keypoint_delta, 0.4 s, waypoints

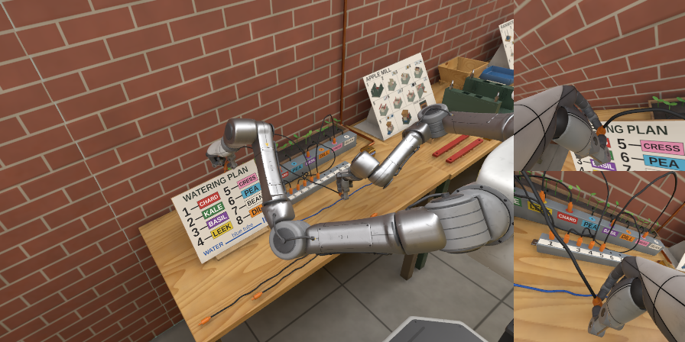R 238 916 1000, -11 99 -12, -13 10 99, 2, tips 18 37 122, 19 63 123, 7 49 67, -11 47 60. L -189 663 929, 4 98 20, 90 5 -44, 2, tips 18 -38 122, 19 -63 124, 7 -48 67, -11 -47 60. Base. Camera 1003, -7 60 80, 99 12 0

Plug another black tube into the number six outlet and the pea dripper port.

R523494532455487487458488478t502510497i502490496m500500500r500499500 L540490565503497516511498511t501489496i502510495m500500500r500500499 B500500500
